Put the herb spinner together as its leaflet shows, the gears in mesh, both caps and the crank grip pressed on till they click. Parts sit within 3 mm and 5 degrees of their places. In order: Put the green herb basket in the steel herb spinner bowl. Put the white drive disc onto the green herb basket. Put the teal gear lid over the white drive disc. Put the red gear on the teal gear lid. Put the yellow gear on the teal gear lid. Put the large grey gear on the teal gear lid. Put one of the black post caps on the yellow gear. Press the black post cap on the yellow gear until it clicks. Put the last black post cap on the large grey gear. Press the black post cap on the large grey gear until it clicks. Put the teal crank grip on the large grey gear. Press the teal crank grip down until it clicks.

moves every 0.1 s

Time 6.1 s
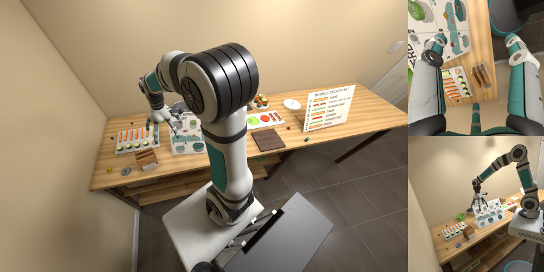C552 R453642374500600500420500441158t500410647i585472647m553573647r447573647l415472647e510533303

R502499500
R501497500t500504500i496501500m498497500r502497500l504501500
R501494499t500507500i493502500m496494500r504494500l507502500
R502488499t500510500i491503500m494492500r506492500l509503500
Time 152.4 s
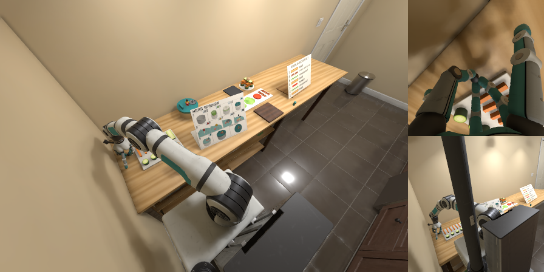C552 R374713379495600497585506553011t500485646i599468640m507510646r492511646l400468640e453600332

R518462512
R523459515
R527459518
R530459520
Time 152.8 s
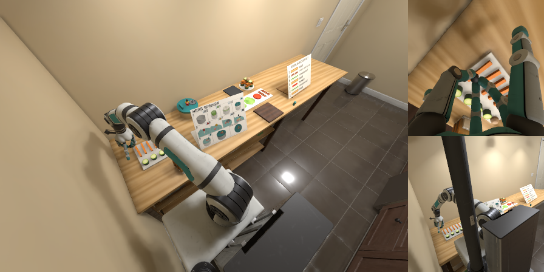C552 R383695385494600497585506553011t500485646i596468642m506510646r491511646l400468640e460585333

R530460520
R527463518
R523469516
R516478511
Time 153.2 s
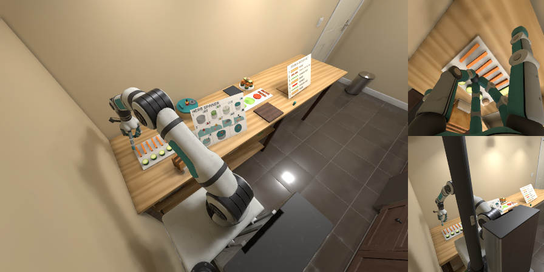C552 R395680394494600497585506553011t500485646i596468642m506510646r491511646l400468640e468573335

R510486506
R506493503
hold
Rm495492495r507490493
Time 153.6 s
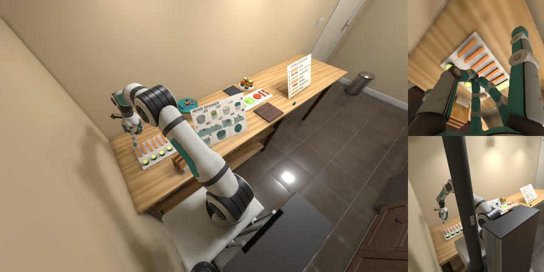C552 R397676396495600497585506553011t500485646i596468642m506510646r491511646l400468640e470571335

hold
hold
B501496500
B502488500
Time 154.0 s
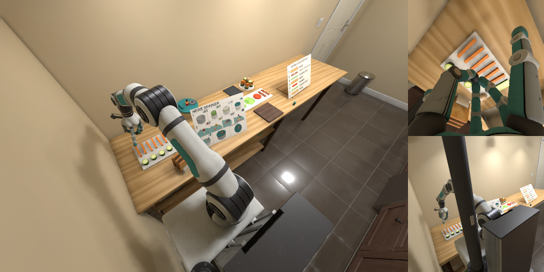C552 R397676396495600497585506553011t500485646i596468642m507510646r492511646l400468640e470571335

B502479500
B503471500
B505463500
B506456500
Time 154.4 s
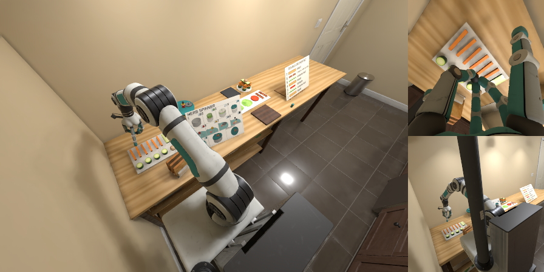C552 R398676396495600497585506553011t500485646i596468642m507510646r492511646l400468640e470571336

B507450500
B507444500
B508440500
B508437500
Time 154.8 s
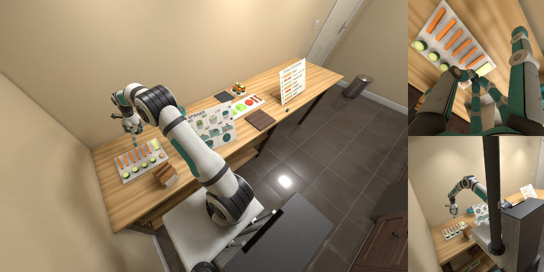C552 R397676396495600497585506553011t500485646i596468642m507510646r492511646l400468640e470571335

B508434500
B509432500
B509432500
B509432500
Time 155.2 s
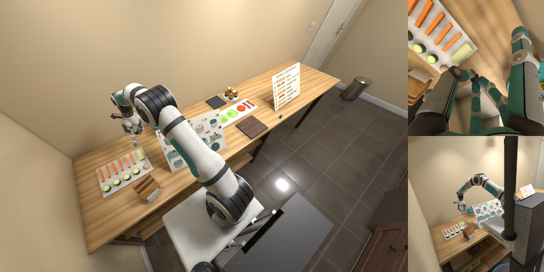C552 R397676396495600497585506553011t500485646i596468642m507510646r492511646l400468640e470572335

B508434500
B508437500
B507441500
B507446500
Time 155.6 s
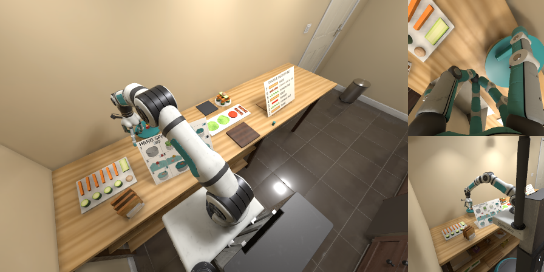C552 R397676395495600497585506553011t500485646i596468642m507510646r492511646l400468640e469572334

B506452500
B505458500
B504465500
B504473500
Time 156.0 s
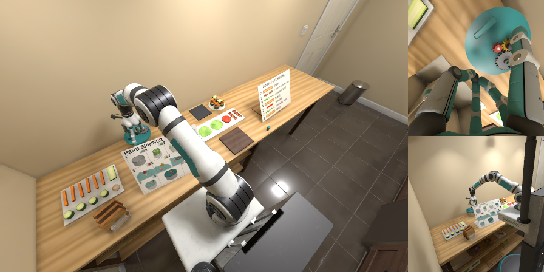C552 R397676395495600497585506553011t500485646i596468642m507510646r492511646l400468640e469572334

B503482500
B501490500
hold
hold
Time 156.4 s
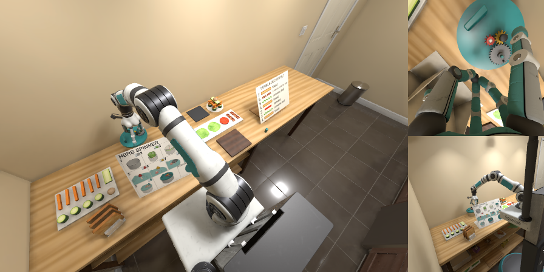C552 R397676395495600497585506553011t500485646i596468642m507510646r492511646l400468640e469572334

hold
hold
hold
hold
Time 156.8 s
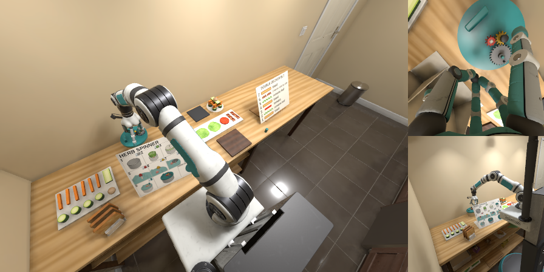C552 R397676396495600497585506553011t500485646i596468642m507510646r492511646l400468640e470572335

hold
hold
R500500505500497500500
R498501511500493500500
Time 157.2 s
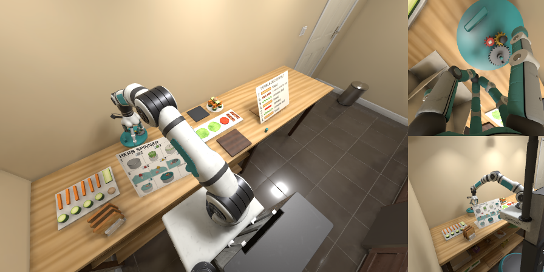C552 R397677397495600497583506555011t500485646i596468642m507510646r492511646l400468640e469573335

R495503520500488500500
R492504528500484500500
R491508530500483500500
R492512527501485500500
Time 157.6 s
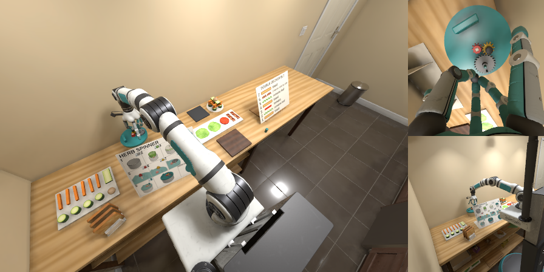C552 R393680409497600496568506573011t500485646i596468642m507510646r492511646l400468640e466587342

R495515519501490501500
R498514510500494501500t499512493m496493496r507489493
R500511503
R501508500
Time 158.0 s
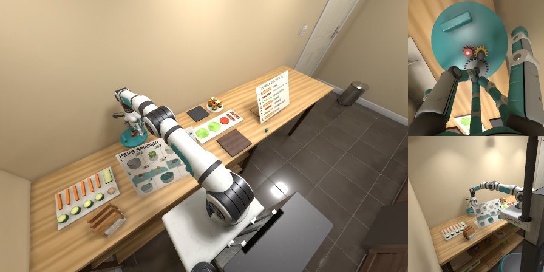C552 R391686413496600495562506578011t500485646i596468642m507510646r492511646l400468640e464600345

R502504499501500500500
R502502499
hold
hold
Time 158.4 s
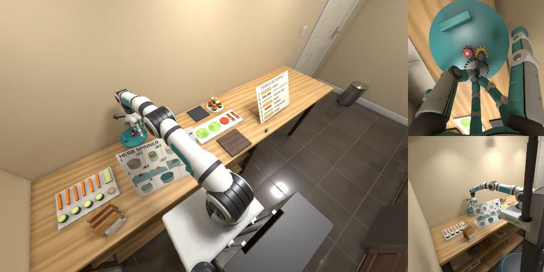C552 R391687413497600496562505578011t500485646i596468642m507510646r492511646l400468640e464600345

hold
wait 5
R502499501499500502500
R503501502499500503500
R503503501499500502500
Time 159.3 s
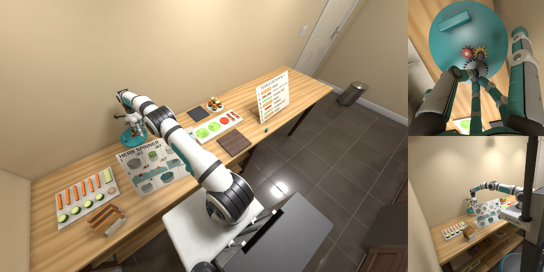C552 R391688413494600495562507578011t500485646i596468642m507510646r492511646l400468640e465600346

R502504500
R502504500
R502503500
hold
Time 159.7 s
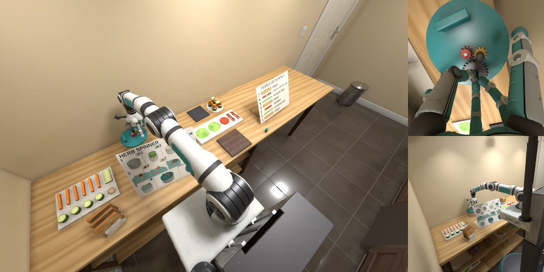C552 R391690414494600495562508578011t500485646i596468642m507510646r492511646l400468640e464602346

R502500499
hold
hold
Rt499509495m496495496r505491494
Rt500503499m499498499r502497499
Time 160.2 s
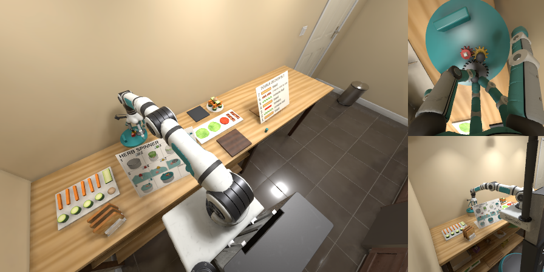C552 R391690414494600495562508578011t500485646i596468642m507510646r492511646l400468640e464602346

Rt500499500m501500500r500501500
Rm501501500
Rt500500499r499501499
Rt500500499m500501500
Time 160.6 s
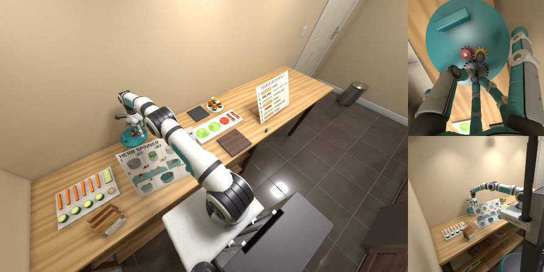C552 R391690414494600495562508578015t500483646i596468642m508511646r491513646l400468640e464602346

Rt500497500m502502500r498502500
R502498499t500495500m502503500r497503500
R501493498503500497500t500496500i502499499m503503500l498499499
R501487498505500495500t500502500i517495487m499499500r501499500l487496489
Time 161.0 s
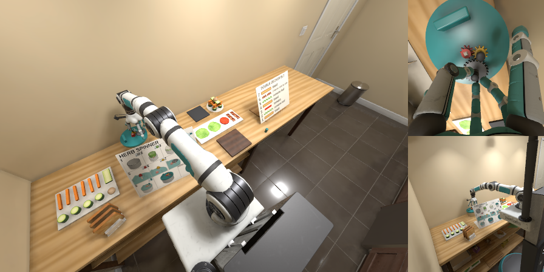C552 R391688413497600497562504579022t500479646i598468641m510514646r489515646l399467639e464601345

R500488497504500496500t500504500m497497500r502497500
R501492498t500504500
Rt500504500m497496500r503496500
Rt500504500m497496500
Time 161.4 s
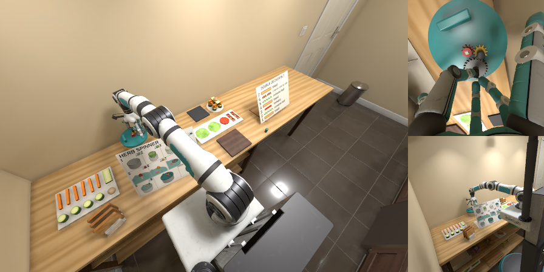C552 R391686413500600500562500579012t500485646i611464631m507510647r491512646l390465632e463599344

Rt500504500m497496500r503496500
Rt500504500m497496500r503496500
Rt500504500m496494502r503496500
Rt500504500r504496499
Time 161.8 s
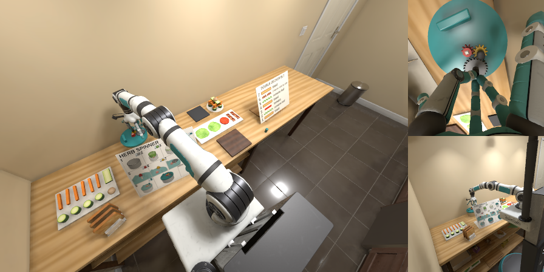C552 R391686413500600500562500579004t500490646i612464630m506506650r493508648l390465632e463599344

R502501500t500505500r505494501l497499497
R502504500t500505500m496497498r505495501
R502505499t500502500m495497498
R502505499t500503498i499500500m494495497r506495497l499499499
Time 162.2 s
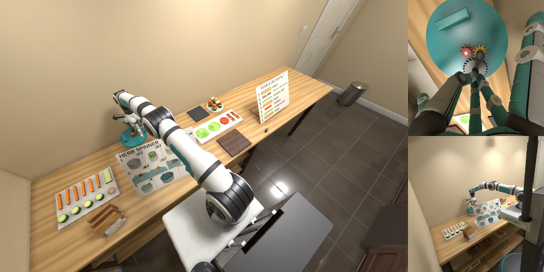C552 R391687413499600500562500579000t500492647i612464630m506504650r494505650l390464632e463600344

R502508499t500504497i498501502r507495497l501500501
R501509499i497501503m493495496l502501502
R501509498t500507496m492494496r508494496
R501508498t500509495m491494495r508494495
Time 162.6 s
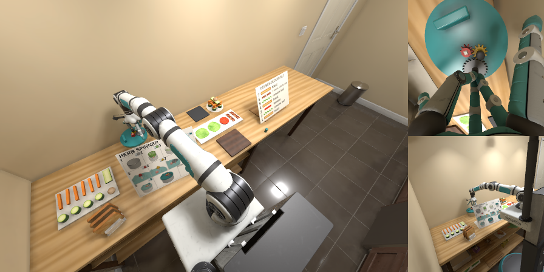C552 R390687414499600500562500579000t500492647i608465633m506502650r494503650l391465633e462601345

R501503498m491494495r509493495
R501498498t500510494m490492494r509492494
R501493498t500510494r510491493
R501489498t500511494i499500501m489490493l501500501
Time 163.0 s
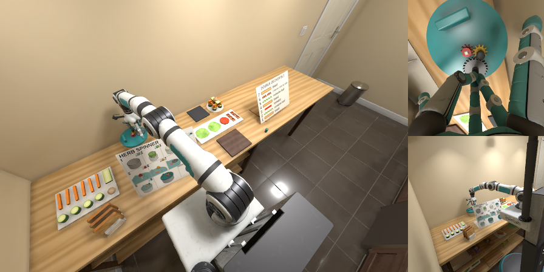C552 R391686413500600500562500579000t500493646i608465633m506502650r494503650l392465633e463600344

R502490499t500512493r511490492
Rm488489492
Rt500513492i499500501r512489491l501500501
Rt500514491m487488491r512488491l502500501
R503499499
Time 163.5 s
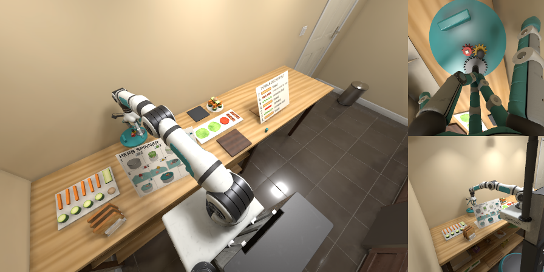C552 R391684413500600500562500579000t500493646i607465634m506502650r494503650l393465635e463598344

R508498500t500505494i501500499m493496495r507495494l499500499
R516496501t500490499i504499497m502509498r497509497l495499496
R529495502t500482501i505498495m509518499r494513497l493498494
R541494503t500482502i505498495m509519499r491517500
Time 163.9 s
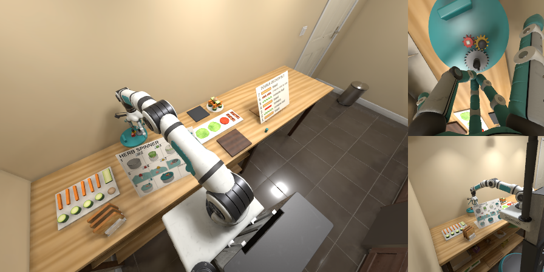C552 R398683414500600500562500579008t500484645i610464632m507507648r492508647l390464632e467590344

R552493504m511519501r492514500
R558493505m505508499
R560493505t500499500
R560494505i504499496
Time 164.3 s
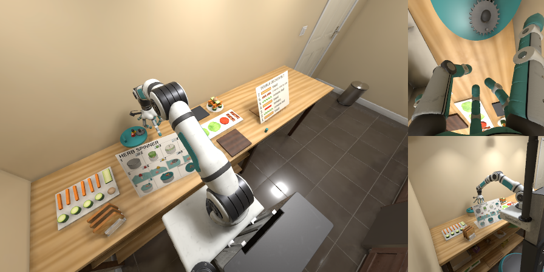C552 R422681416499600500562501579037t500473647i610464632m516522648r484521647l388464629e479572344

R561495505
R561497505t500501500m500499500r501500500
R560498505
R560499505
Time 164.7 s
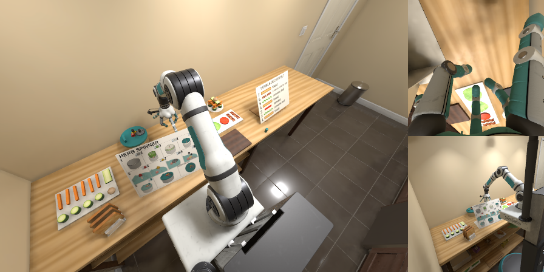C552 R448680419499600500562501579037t500474647i610464632m516521647r485522647l387464629e491562344

R560501505
R560503505
R560504505
R559505505
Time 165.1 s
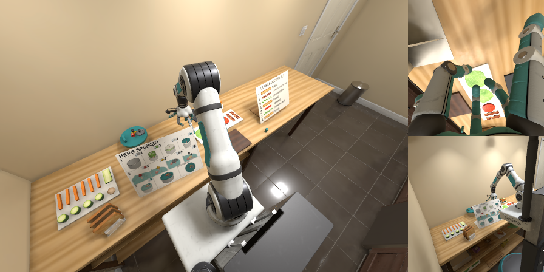C552 R474681422499600500562501579036t500474647i610464632m516521647r485521647l387464629e503558345

R559506505
R559507505
R559507504
R559507504
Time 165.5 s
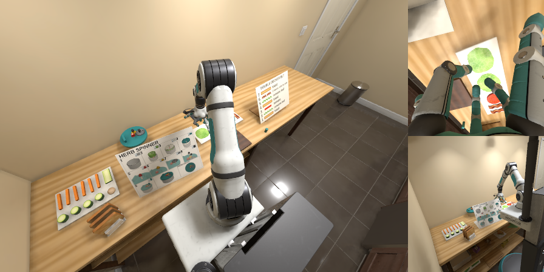C552 R500685424499600500562501579036t500474647i610464632m516521647r485521647l387464629e514557347

R559507504
R559508504
R559508505
R558508505
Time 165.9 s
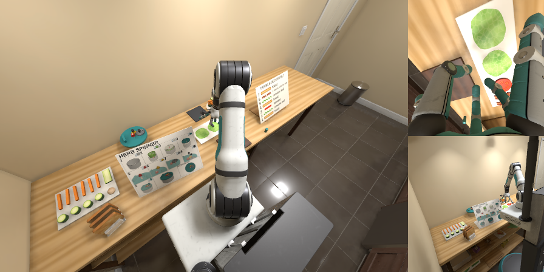C552 R526688427499600499562501579036t500474647i610464632m516521647r485521647l387464629e526559350

R558507505
R559507504
R559507504
R558507504
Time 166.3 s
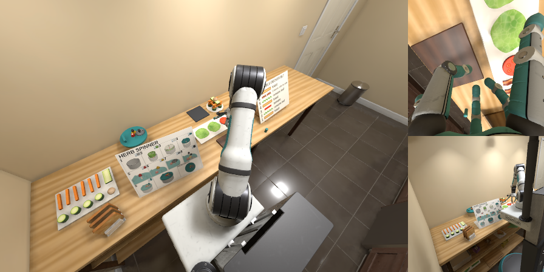C552 R553692429499600499562501579036t500474647i610464632m516521647r485521647l387464629e538564353

R558507504
R558507504
R558507504
R558507504
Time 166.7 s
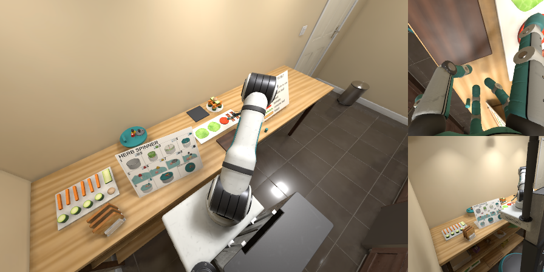C552 R578696432499600499562501579036t500474647i610464632m516521647r485521647l387464629e551573355

R558507503
R558507503
R558507504
R557507504
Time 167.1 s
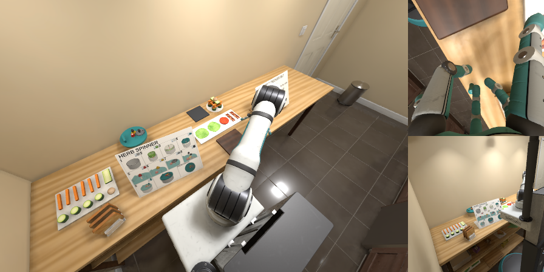C552 R604700435499600499562501579036t500474647i610464632m516521647r485521647l387464629e563586357

R552506504
R543505503
R530504501
R518502500
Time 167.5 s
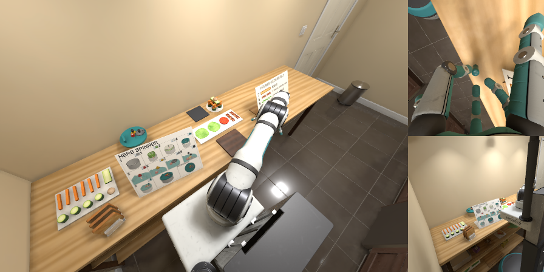C552 R623702436499600499562501579036t500474647i610464632m516521647r485521647l387464629e572603357

R508500500
R502499500
hold
hold
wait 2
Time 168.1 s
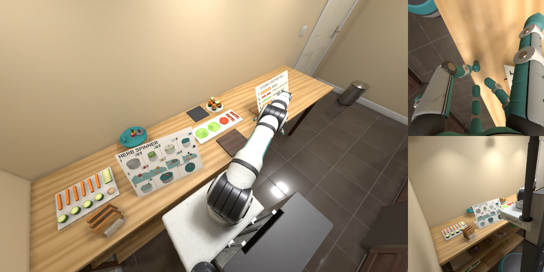C552 R626703437499600500562501579036t500474647i610464632m516521647r485521647l387464629e573606357

R498498499
hold
R498499498
hold
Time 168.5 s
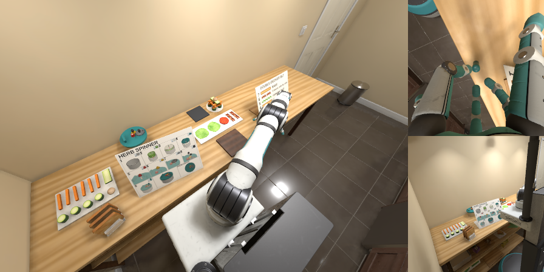C552 R625703437499600500562501579036t500474647i610464632m516521647r485521647l387464629e572605357

R499499499
hold
R499505499
R499517499500500499500
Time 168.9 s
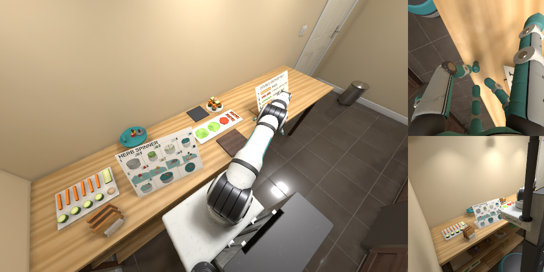C552 R625704437499600500562501579036t500474647i610464632m516521647r485521647l387464629e572606357

R499525499
R499523499
R499516499t500504500i503499497m497497500r502497500
R500508499t500505500m496495500r503495500
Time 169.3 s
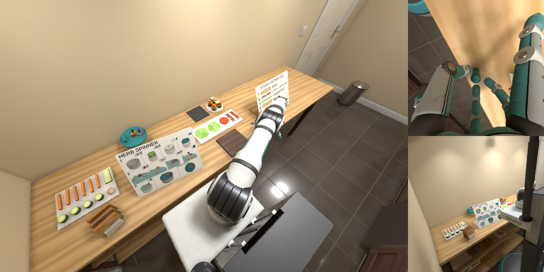C552 R625713437500600499562501579035t500475647i610464632m515521647r485521647l387464629e572613358

R500503498t500505500
Rt500505500m496494499r503495500
R499499499t500505500m496495500r503495500
Rt500505500m496495500r503495500
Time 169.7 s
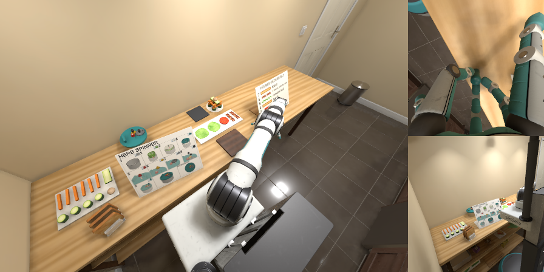C552 R625715437500600500562500579021t500482647i611464631m510514647r489515647l387464629e573614358

Rm496495500r504495500
Rt500505497i502500498m498496497r503496497l501500501
Rt500510494i499500501m495493494r506493494l505501504
Rt500514491i496501503m493490492r508490492l506502505
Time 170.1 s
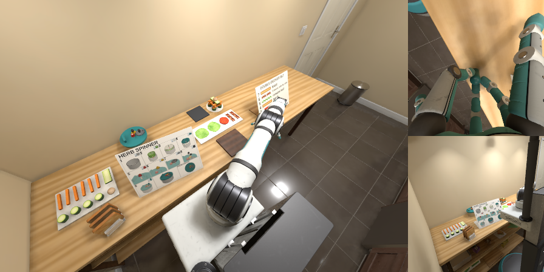C552 R625715437500600500562500579017t500483647i610464632m509513647r490514647l389464631e573614358

Ri494502505l506502505
Rt500513493i494502505m493491494r507491494l506502505
Ri494502505l506502505
R500496499i494502504l506502504
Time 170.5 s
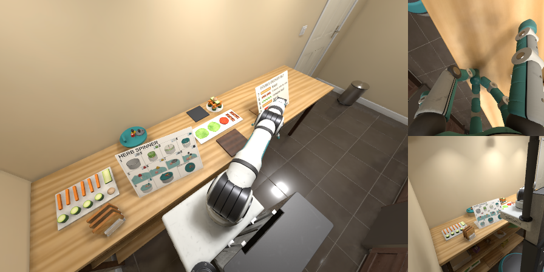C552 R625715437500600500562500579017t500484646i603466637m509512647r490513647l396466637e573614358

R499492499i497501502l506502504
R495487498i498501501l506502504
R487481497500499500500i497501502l507502504
R477477497500497500500
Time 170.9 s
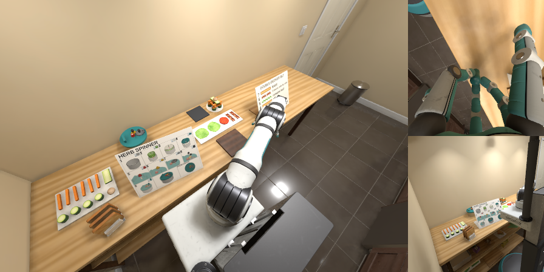C552 R622710436500600500561500579017t500484646i599468640m509513647r490513647l404469642e571607358

R464477496500496500500i496501502l504502502
R453480495500495500500l504502502
R445484495500494500500
R441488494500493500500i497501502l503501501
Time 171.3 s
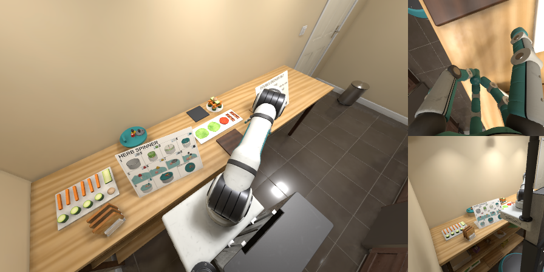C552 R603701435501600500555500583017t500484646i595469643m509513647r490513647l409471644e562586357

R440490494500493501500
R440490494500494501500
R440490494499494500500
R440490493499493500500i500500499
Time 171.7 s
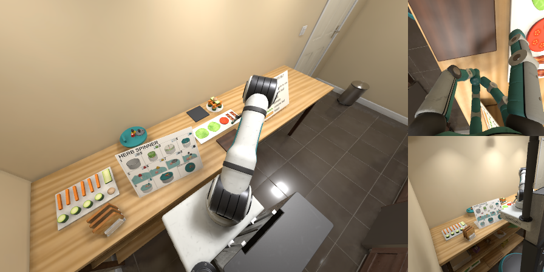C552 R576697432501600500546500589017t500484646i592470644m509513647r490513647l411471645e549573356

R440490494500493501500
R440490494500494501500i500500499
R440490493500494501500i497501501
R440490493500493501500
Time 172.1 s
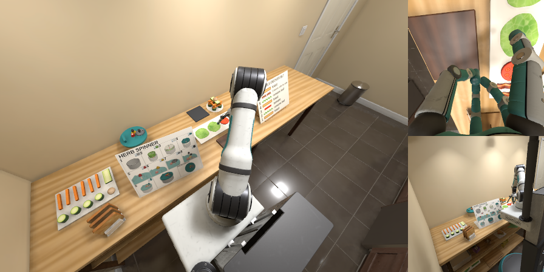C552 R550694430501600500537500593017t500484646i591470644m509513647r490513647l411471645e536565353

R440490494500494500500
R440490494500494500500
R440490494500493501500
R441490494500493501500
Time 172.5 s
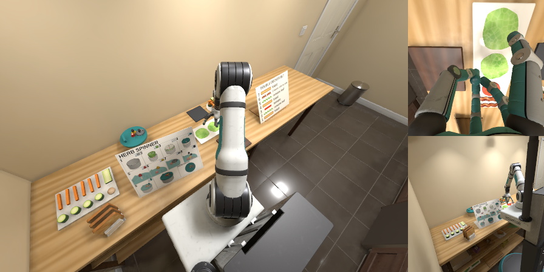C552 R523689428501600500528499596017t500484646i589471645m509513647r490513647l411471645e524560350

R441491493499494501500
R440490494500494501500
R440490495500493501500
R441490494500493500500
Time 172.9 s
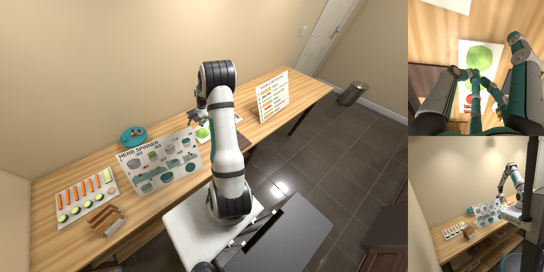C552 R497686425500600500518500598017t500484646i589471645m509513647r490513647l411471645e512558348

R441491494500494500500
R441490494500494501500
R441490494500493501500
R441490494500493501500
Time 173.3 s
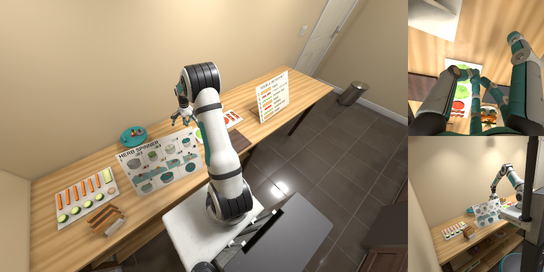C552 R470682422501600500508500600017t500484646i589471645m509513647r490513647l411471645e500559345

R441491494500494501500
R441491495500494501500
R441490495500493500500
R441491494500493500500
